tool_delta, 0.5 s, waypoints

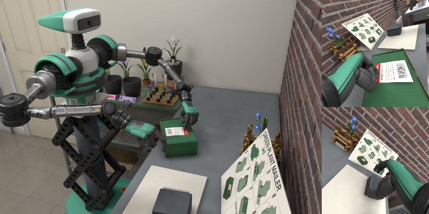R -46 591 823, 31 95 -11, 89 -33 -32, 68, tips 15 5 124, 24 88 126, 6 88 125, -10 40 66, -21 39 59. L 98 707 1159, -19 93 -32, -43 21 88, 0, tips 21 -44 80, 17 -49 124, 6 -43 74, -10 -41 66, -22 -39 60. Base. Camera 1650, -2 45 89, 100 4 0

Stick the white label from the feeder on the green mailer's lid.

R500500501500500500501t500500500i500500500m500500500r500500500l500500500 L555518518499500500500t500499500i500501500m500500500r500500500l500501501 B500500500
